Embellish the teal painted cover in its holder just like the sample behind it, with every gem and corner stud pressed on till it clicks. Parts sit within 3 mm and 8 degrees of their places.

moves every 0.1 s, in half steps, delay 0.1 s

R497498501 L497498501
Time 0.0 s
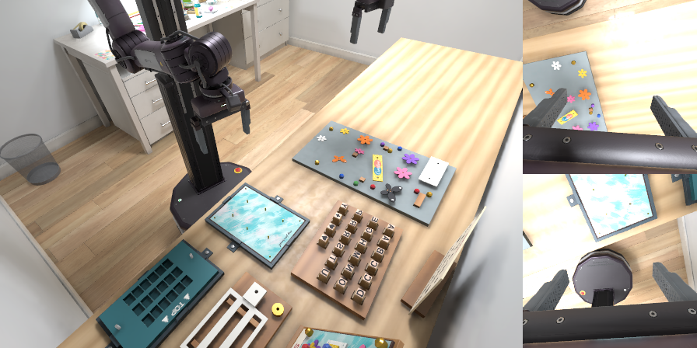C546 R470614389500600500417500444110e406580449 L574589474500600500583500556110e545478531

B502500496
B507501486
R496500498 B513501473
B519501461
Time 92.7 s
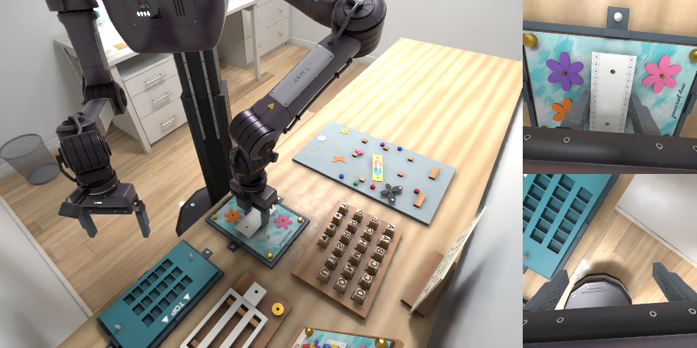C546 R411637338494598483400494501110e383604430 L487658361500600500578500437049e541552396

hold
L499498502
hold
L499498502500500500510
L499498502500500500509
hold
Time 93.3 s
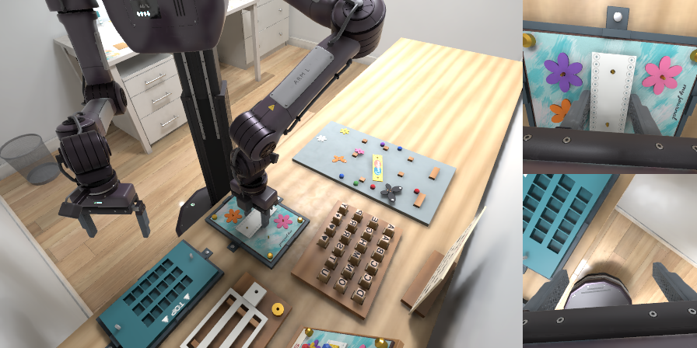C546 R411637338494598483400494501110e383604430 L487659361500600500578500437049e541552396

hold
L499494502
L499478502
L504458505
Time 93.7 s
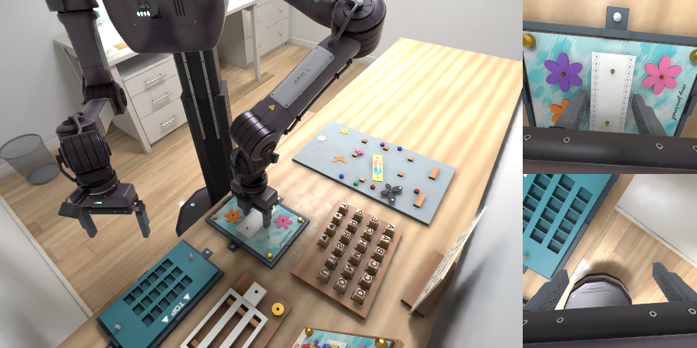C546 R411637338494598483400494501110e383604430 L487658361500600500578500437058e541551396

L531446509
L562446516500500500487
L593462520e556464553
L613480524
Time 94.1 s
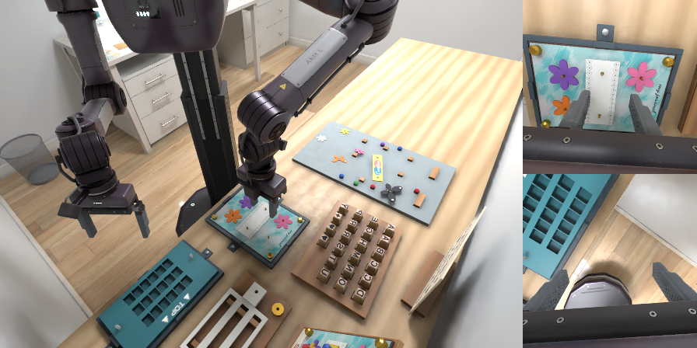C546 R411637338494598483400494501110e383604430 L497647363500600499578500437045e552544405

L621490528
L621496528
L621498528
L619498527
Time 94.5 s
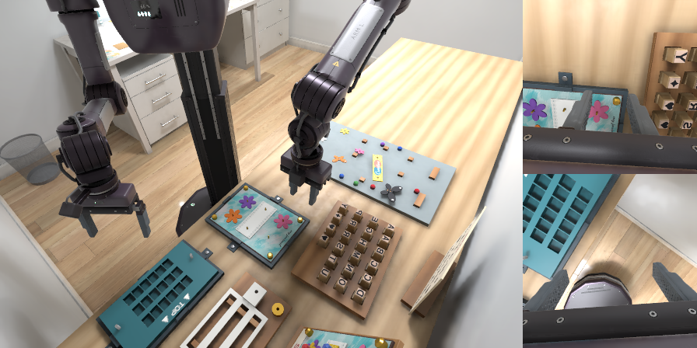C546 R411637338494598483400494501110e383604430 L524645368500600499578500437045e563540424

L620498525501500498500
L620498525
L620500525
L617500526
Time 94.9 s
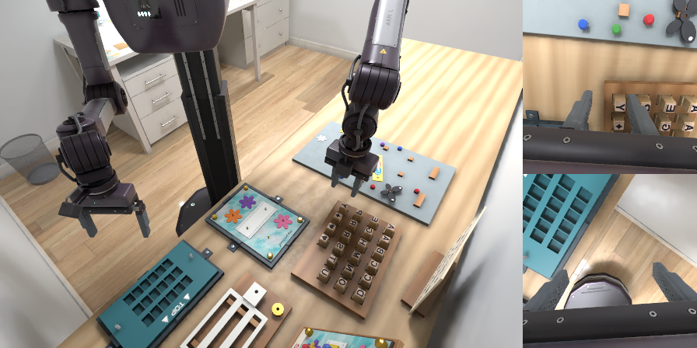C546 R411637338494598483400494501110e383604430 L551645374500600500578500437045e567537437

L604500524
L590504521
L572512517
L552520513
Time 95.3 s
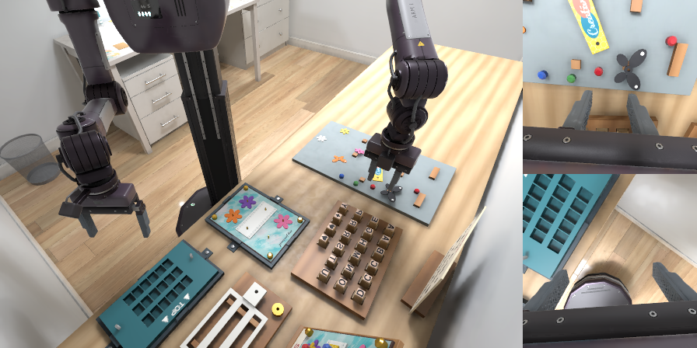C546 R411637338494598483400494501110e383604430 L574646378500600500578500437045e568537441

L526524506
L505522503
L496512503
L496502503
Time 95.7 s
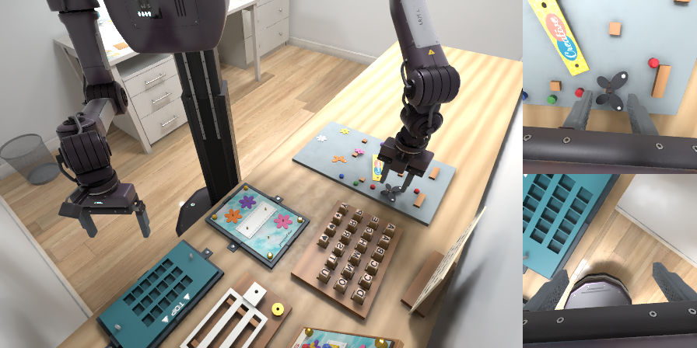C546 R411637338494598483400494501110e383604430 L579652379500600500578500437045e567538439

hold
hold
L499504502e499498484
L497512501
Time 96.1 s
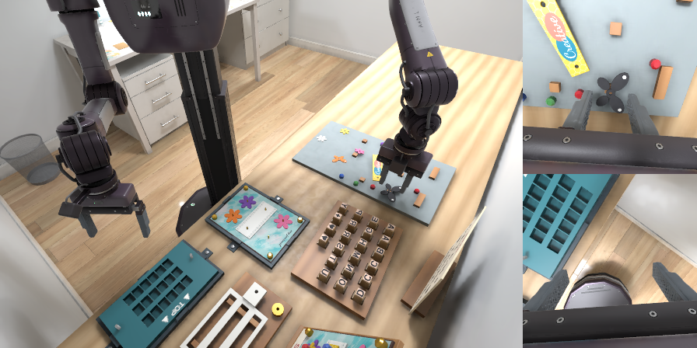C546 R411637338494598483400494501110e383604430 L579653380500600500578500437045e567538438

L498512499
L498512504
L498510504
L498508504
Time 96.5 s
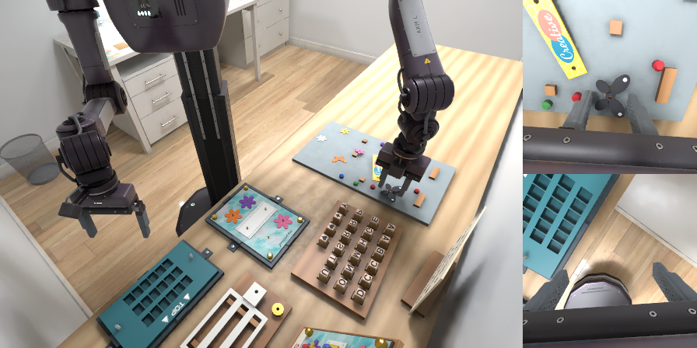C546 R411637338494598483400494501110e383604430 L579656379500600500578500437045e567538436

L497506501
L497504501
hold
hold
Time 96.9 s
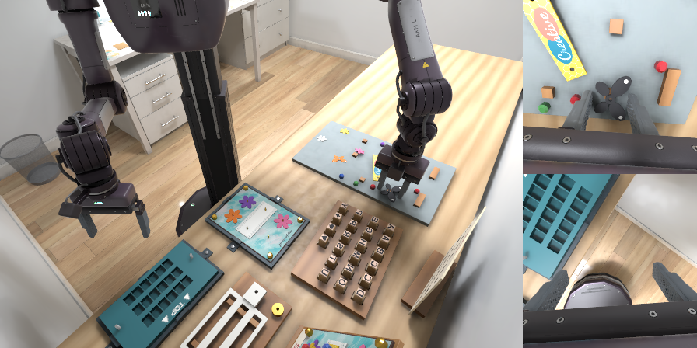C546 R411637338494598483400494501110e383604430 L579657379500600500578500437045e567539435

L498498504500500500484
hold
hold
hold
L499496502500500500494
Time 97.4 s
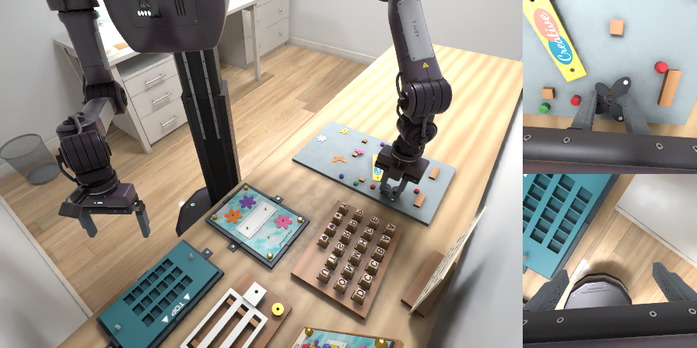C546 R411637338494598483400494501110e383604430 L579657379500600500578500437033e567539435

hold
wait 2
L496478503
L491458500
L465450489
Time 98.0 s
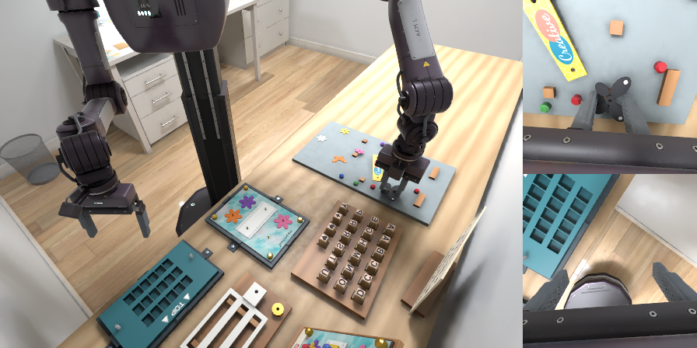C546 R411637338494598483400494501110e383604430 L579654379500600500578500437033e567537438

L435452478
L408464465
L391482458
L383492456
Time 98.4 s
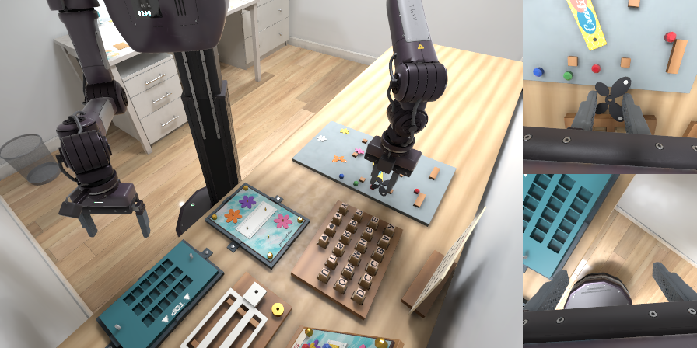C546 R411637339494598483400494501110e383604430 L563646373500600500578500437033e567537435

L384498459
L384498459e475508426
L384498459
L383496456
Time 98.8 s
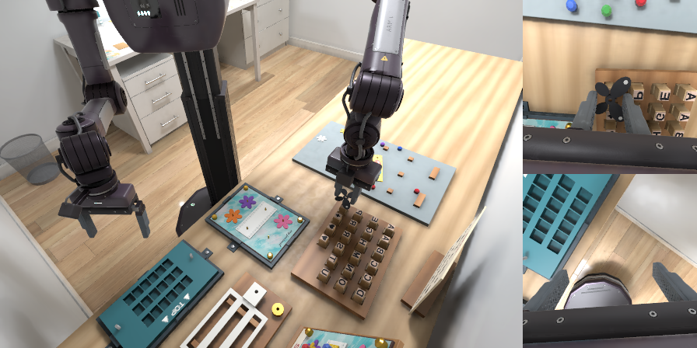C546 R411637338494598483400494501110e383604430 L538645363500600500578500437033e562539420

L384500459
L387500458
L389502462e442512424
L399506464
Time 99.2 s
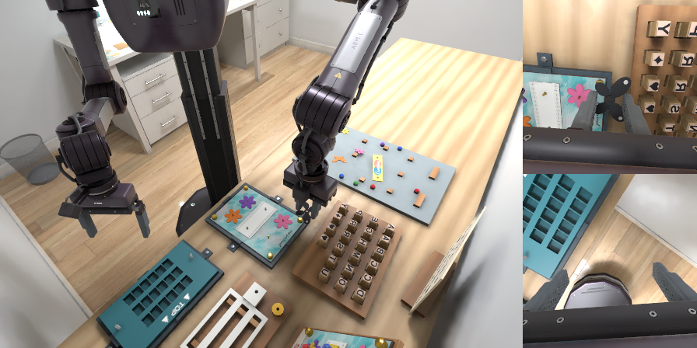C546 R411637338494598483400494501110e383604430 L512646353500600500578500437033e551543404

L414512470
L438524480
L462532487
L480532495
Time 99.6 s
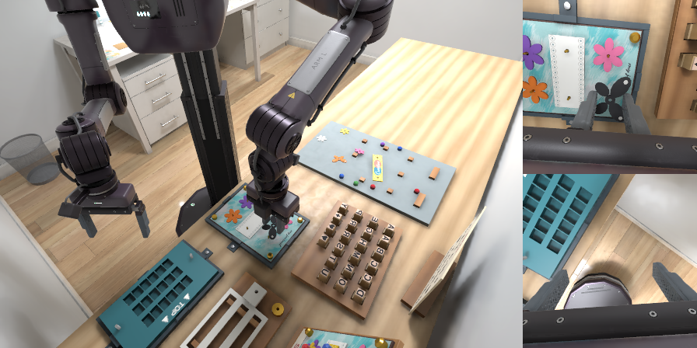C546 R411637338494598483400494501110e383604430 L496650347500600501578500437033e540547394

L494526499
L499514502
hold
hold
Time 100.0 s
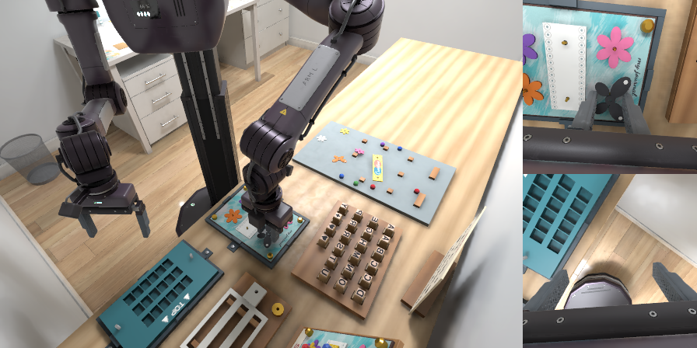C546 R411637338494598483400494501110e383604430 L494655346500600500578500437033e539550394

hold
L499500502
L499502502
L498506504
L498506504
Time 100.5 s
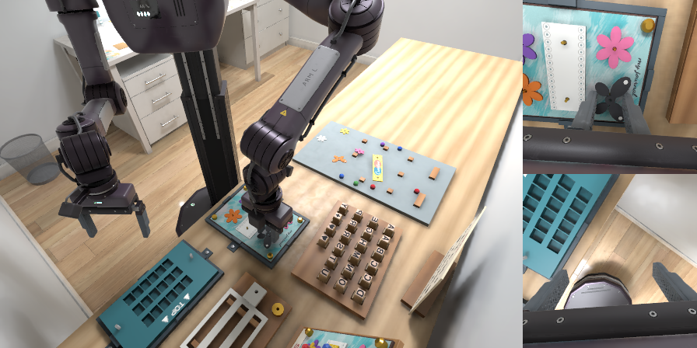C546 R411637338494598483400494501110e383604430 L494656346500600500578500437033e538550394

L499506502
L499506502
L498508504
L497506501
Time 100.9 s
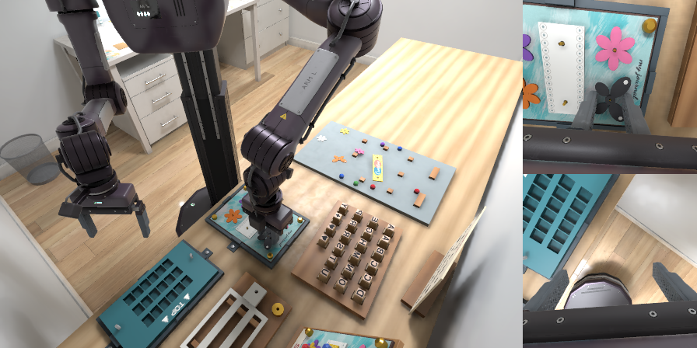C546 R411637338494598483400494501110e383604430 L495658347500600500578500437033e538551394

L497504501
hold
hold
hold
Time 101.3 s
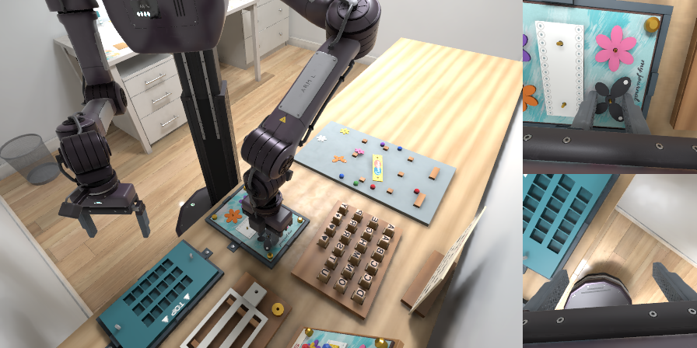C546 R411637338494598483400494501110e383604430 L494659346500600500578500437032e538551393

L499498502500500500510
L499498502500500500506
hold
hold
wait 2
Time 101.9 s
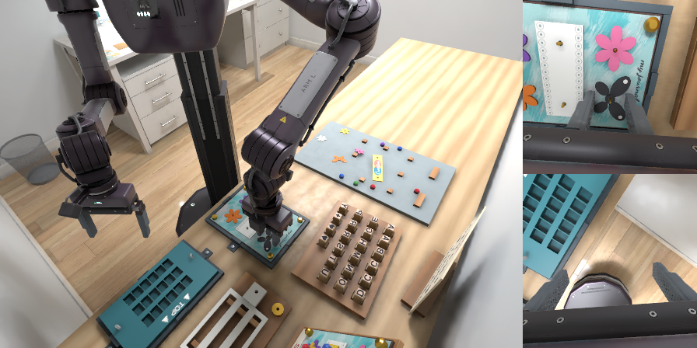C546 R411637338494598483400494501110e383604430 L494659346500600500578500437038e538551393

L498488504
L500468504500502500500
L507450517
L521442542500504500500
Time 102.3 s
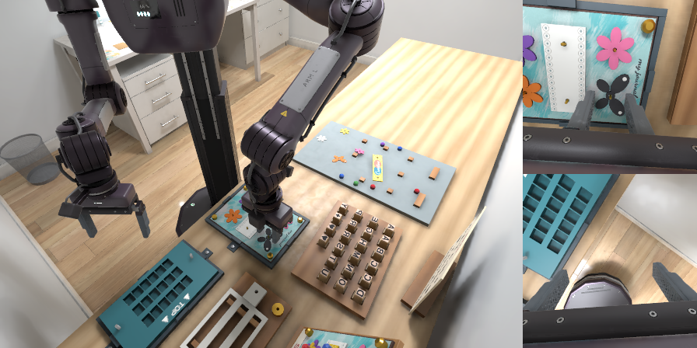C546 R411637338494598483400494501110e383604430 L495653348500600500577500436038e541549395

L535452572500506500504e559468548
L549470594500508500500e566472565
L556486607500508500500e564480577
L557494609500508500500
